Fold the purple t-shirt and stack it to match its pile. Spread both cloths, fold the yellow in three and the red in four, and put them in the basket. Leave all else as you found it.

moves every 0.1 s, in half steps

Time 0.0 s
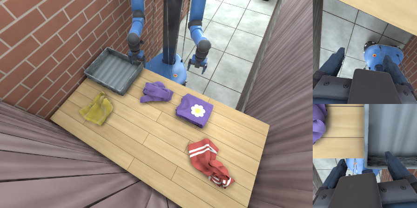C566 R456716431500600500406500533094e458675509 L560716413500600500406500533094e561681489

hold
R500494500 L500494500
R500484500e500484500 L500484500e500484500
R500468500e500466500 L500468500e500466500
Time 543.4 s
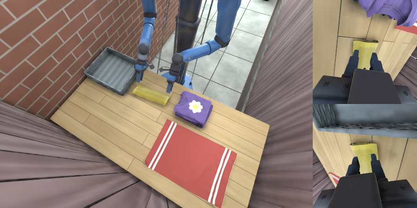C566 R457725400478584451534554577030e480672509 L511725377478584451466446423030e596672439

hold
L500500500
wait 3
R500498500
R497498499
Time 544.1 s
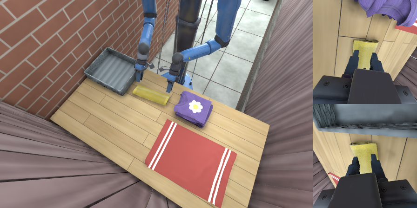C566 R457725400478584451534554577030e480672508 L511725377478584451466446423030e596672439

hold
R500500500502500499500
hold
hold
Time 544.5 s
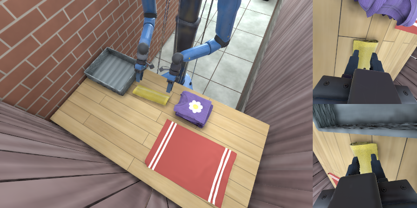C566 R457725400478585452534553578030e480672508 L511725377478584451466446423030e596672439

R496508488513500495477 L493508488515500494477
R493518474527500488500 L488518477529500487500
R491520466533500485500 L483520473534500484500
R492520468535500485500 L483520473535500485500
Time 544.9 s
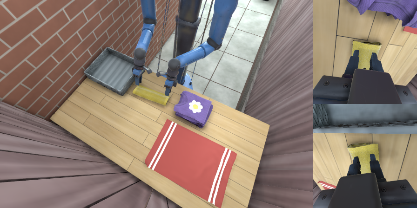C566 R455728396485593466538537585026e479675495 L509728373485593466462463415029e584675436

R493518470535500485500 L485518472535498485500
R493516474531500486500 L487516475531500486500
R496516484522500490500 L491516484522500490500
R498518492513500495500 L496518493512500496500
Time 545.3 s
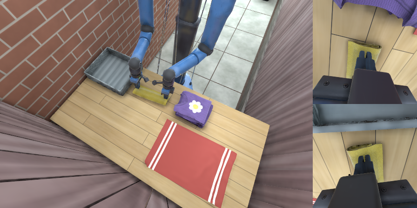C566 R454732390495599489540512591003e475676476 L505732367495599489460488409004e569676427

R500520496507500496500 L499520498507500496500
R498520496505500497500 L499520498505500497500
R497520495505500497500 L497520495505500497500
R497520495507500496500 L498520492505500497500
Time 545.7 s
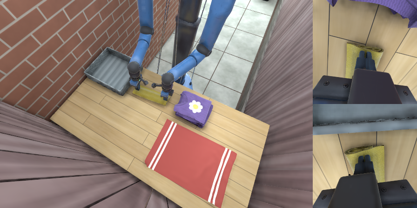C566 R453736390497600493540508591003e474676471 L505736367497600493459493409004e566676424

R495512491 L497512490504500498500
R496504488 L494504489
R496500488 L495500491
R496498488 L495500491
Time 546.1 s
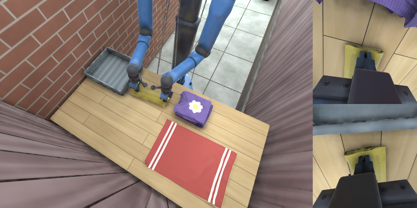C566 R452738387498600495540505591003e473675468 L504738365498600495459494409004e564676422

R494498489 L494500489
R494500489 L496498488
R494502489 L496498488
R496500488 L496500488
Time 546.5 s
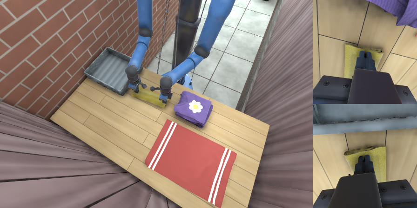C566 R451738385498600495540505591003e472675465 L503738362498600495459494409004e562676420

hold
hold
hold
hold
hold
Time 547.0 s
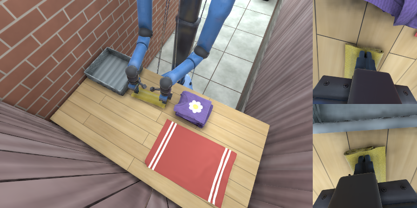C566 R451738384498600495540505591003e472675464 L503738362498600495459494409004e562676420

hold
R501500502
hold
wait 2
R501484502498500501506 L499484503499500503506
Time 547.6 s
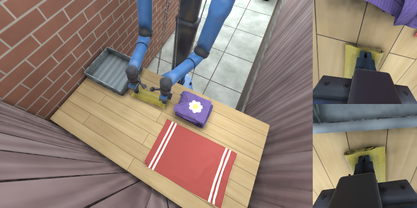C566 R451738384498600495540506591003e472675465 L503738362498600495459494409004e562676420

R501470502496500502500 L499470503
R503464501496500502500 L500464504496500502500
R504466503495502503540 L501466506495500503540
R503478505491502505540 L504478507491500505540
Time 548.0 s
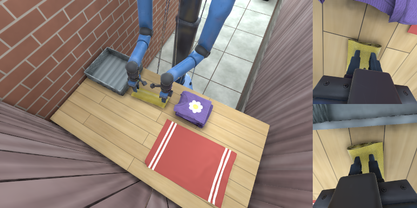C566 R452731385496599491541510591028e473675467 L503730363495600491460490409031e564676422

R503492510486500508540 L504492507485500506540
R505498509481500508540 L504498507483500507540
R506498511481500508540 L505498509481500508537
R505498509483500507500 L505498509481500508500
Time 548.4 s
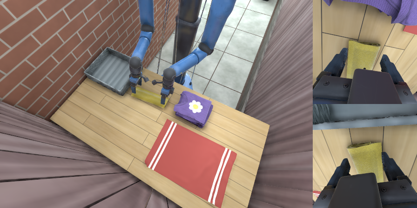C566 R453730387490597478540524589085e475676477 L504730364490597478461476411089e570676427

R505498509483500507500 L503500510481500508500
R505500509481500508500 L504500507481500508500
R505502509484500509500 L504500507484500509500
R502508504489500506500 L502508504491500505500
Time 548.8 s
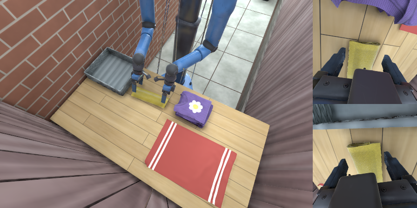C566 R454730389484593467538537585089e477676486 L505730366484593467462463415090e577676433

R500516500 L500518500
R499522498 L499522498
R498524496 L498522496
R498522496 L498522496
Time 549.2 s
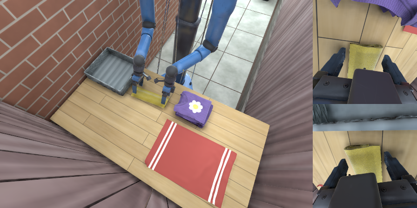C566 R453735388484593466538537585089e478676487 L504735365485593466462463415090e578676433

R499520498 L499520498
R500512500 L500512500
hold
hold
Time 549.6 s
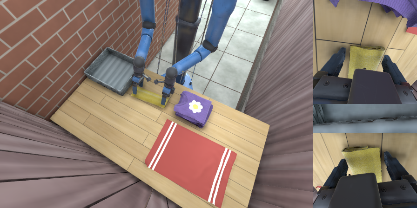C566 R453737388484593466538538584089e477676486 L504737365485593466462463415090e577676433

R498498496 L498498496
R496500493 L498500492
R497500490 L497500490
R497500490 L495500491
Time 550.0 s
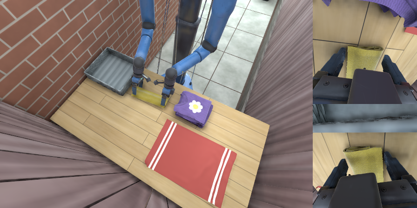C566 R453737386484593466538537585089e477676485 L504737364485593466462463415090e576676432

R495500491 L495500491
R495498491 L498500492
R495500491 L498498492
R496500493 L496498493
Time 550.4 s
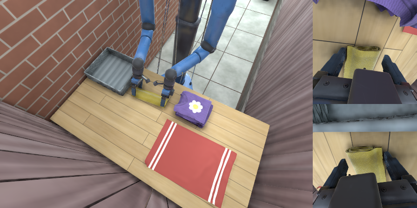C566 R452737385484593466538537585089e477676483 L503737362485593467462463415090e575676431

R496498493 L495498491
R497496490 L495498491
R497496490 L496496493
R496496493 L496496493
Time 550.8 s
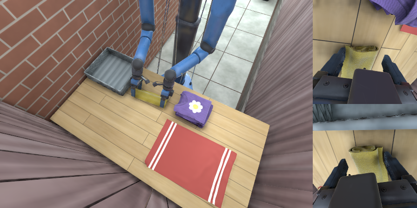C566 R451737383484593466538538584089e476676481 L502737360485593467462463415090e573676430

R496496493 L497496490
R496496493 L498496492
hold
R499498498 L499498498
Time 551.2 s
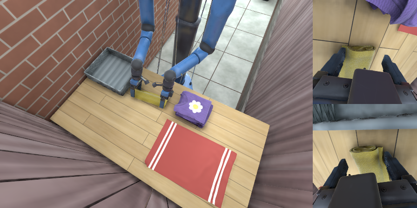C566 R450736382484593466538538584089e476676480 L501736359485593467462463415090e572676429

hold
hold
R499496498 L500496500
R500492496 L500492500
R497494490
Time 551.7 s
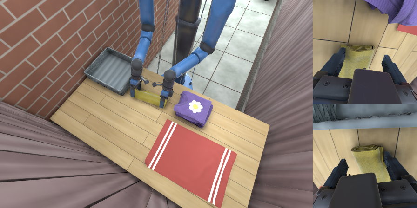C566 R450735381484593466538538584089e476676479 L501735359485593466462463415090e572676429

R495498487 L499498498
R492500486
R493502488 L499502498
R496508493 L499508498
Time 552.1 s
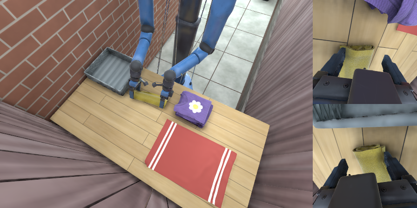C566 R449735378484593466538538584089e475676476 L501735358485593467462463415090e572676429

R499510498 L500510500
R500508500 L500506500
hold
hold
L500502500
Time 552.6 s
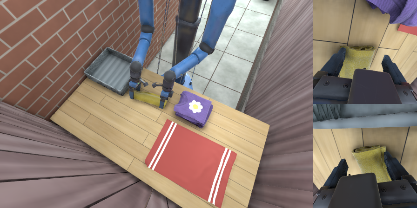C566 R448737378484593466538537585089e475676476 L501737358485593466462463415090e572676429

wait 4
L500502500
hold
hold
R501502502
R503502505 L501502502
R505502509 L503502505
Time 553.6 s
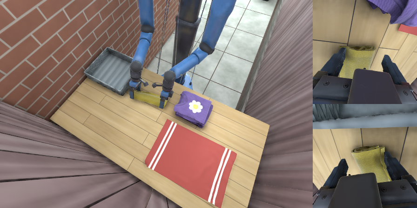C566 R449737379484593466538537585089e475676476 L501737359485593467462463415090e572676429

R506502511 L504502507
R505502509 L504504507
R503502510 L504504507
R503502510 L505504509
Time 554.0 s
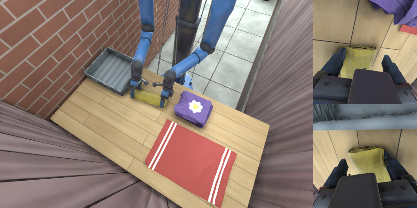C566 R450737381484593466538538584089e476676478 L502737360484593467462463415090e573676430

R506502511 L505504509
R506504511 L504506507
R507506512 L504506507
R506506515 L505506509
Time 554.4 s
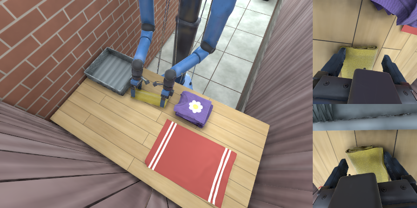C566 R451737382484592465538538584088e476676480 L502737361484593467462463415089e574676430

R506508515 L506506511
R506510515 L506506511
R506510515
hold
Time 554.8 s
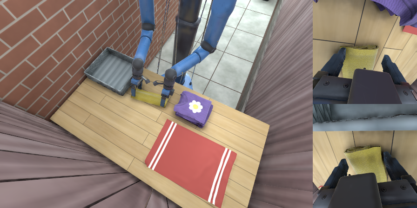C566 R451737383484592465538539584088e477676482 L503737362484593467462463415089e575676431

hold
hold
R503490510504500498492 L502486504498500501491
R503474510506498499460 L503470505500500500460
R501474506510496497460 L503476510507498496460
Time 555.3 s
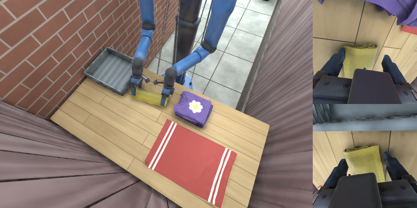C566 R452735385485593466538537585089e477676483 L503734363484593467462463415090e575676432

R504492512515496494460 L506492520514496492460
R504502512519496492460 L507500521517496493460
R503504514520496491460 L507504521519496492461
R503502514520496491500 L508504523519496492500
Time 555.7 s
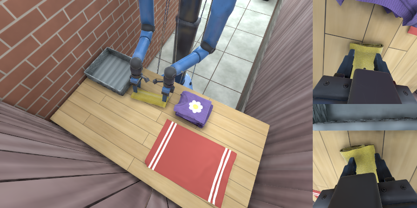C566 R452734387491597478537524590039e476676478 L505733367491597478463476410042e573676430

R504502516521494493500 L507502526519496492500
R504500516521494493500 L509502525519494492500
R503502514520496491500 L508504523519496492500
R502510508512498493500 L506512515512498496500
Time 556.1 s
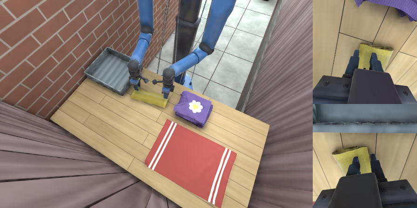C566 R453734391497600493534507594028e474676472 L507734373497600491465491407028e571676428

R501520502 L501518506505498497500
R500522500 L500522500
R500522500503500501500 L500522500
R500522500 L500522500
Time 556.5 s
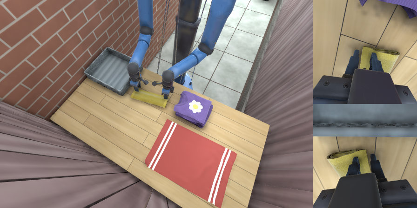C566 R453739391499600496534504594028e474676471 L507738373498600494466494406028e570676427

R502522499 L500522500503500501500
R501514502 L500514500
hold
hold
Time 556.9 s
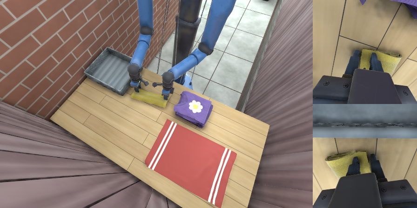C566 R453741391498600496534505594028e474675470 L507741373498600494466494406028e569676427

L500504500
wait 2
R501506502 L501506502
R501504502
hold
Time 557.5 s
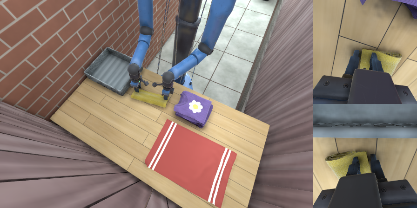C566 R453741391498600496534505594028e474676470 L507741373498600494466494406028e570676427

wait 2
L500506500
hold
L501506502
R501504502502500499493 L501506502502502499493
hold
L501506502502500499500
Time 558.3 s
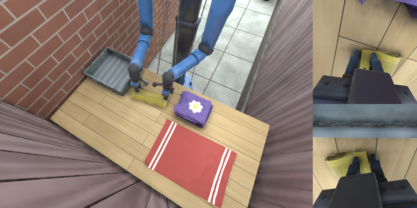C566 R453741391498600496534505594028e474676470 L507741373498600494465494406028e570676427

hold
L501506502502500499497
L501506502502500499490
L502508504
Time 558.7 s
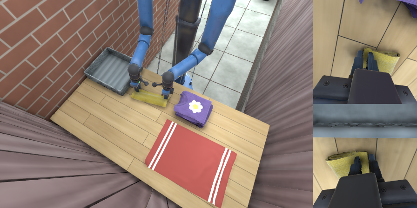C566 R453741391498600496534504594021e474676470 L506741373498600494466493406012e570676427

L502506504502500499509
hold
R501504502
hold
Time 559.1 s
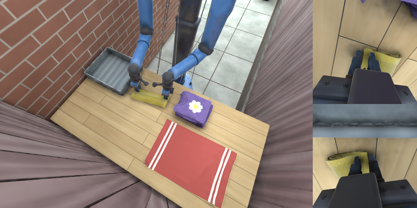C566 R453741391498600496534504594021e474676470 L507741373498600494466494406021e570676427

hold
L502506499
hold
R499506503
hold
R501504502
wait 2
L502508499
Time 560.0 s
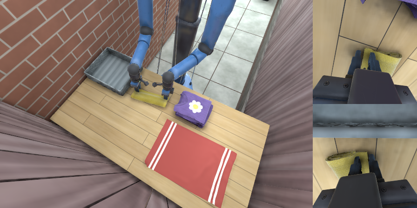C566 R453741391498600496534505594021e474676470 L507741373498600494466493406021e570676427

hold
L502506499
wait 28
R501506502502500499490 L502506499502500499493
R501506502502500499490
R499504503502500499490
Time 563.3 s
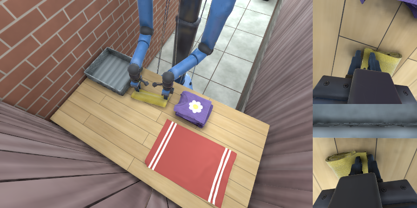C566 R453741391498600496534504594017e474675470 L507741373498600494466494406021e570676427

hold
R500502500
hold
R500504500500500500494 L501506502502500499493
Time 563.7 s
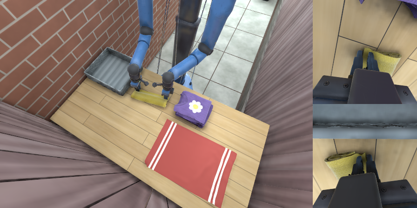C566 R453741391499600496534504594011e474676470 L507742373498600494466494406007e569676427

R500504500500500500494 L501506502502500499493
R500502500502500499494
L502506499500500500495
R500504500
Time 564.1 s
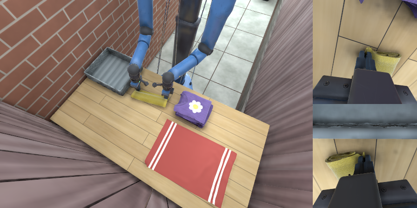C566 R453741391499600497534503594003e474675470 L507742373498600494465494406004e569676427

hold
hold
L503508501
hold
R500504500
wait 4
R500506500
L503506501
R500504500
hold
L503508501
hold
hold
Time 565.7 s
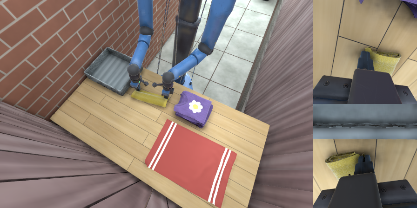C566 R453742391499600497534503594003e474675470 L507742373497600494465494406000e569676427

R500504500
hold
hold
L503506501
hold
L503508501
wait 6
L503506501
hold
L503508501
hold
hold
hold
hold
L503506501
R500506500
hold
R500504500 L503508501
hold
R500504500
hold
hold
hold
L503506501
hold
hold
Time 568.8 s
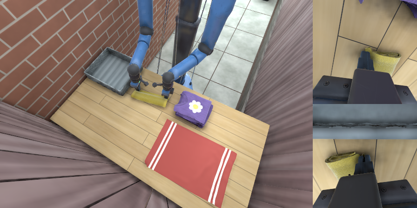C566 R453742391499600497534503594003e474675470 L507742373497600494465494406000e569676427

L504478500504498498510
L507458501507498496540
L504468500505500497540
L501488497504500498540
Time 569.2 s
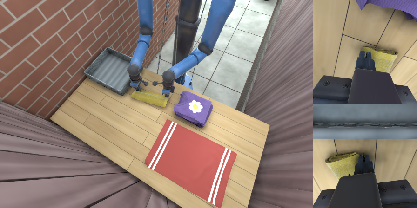C566 R453742391499600497534503594003e474675470 L508736373499600497466497406003e569676427

L500496496502500499539
L498496496502500499500
L498496496
L497496495
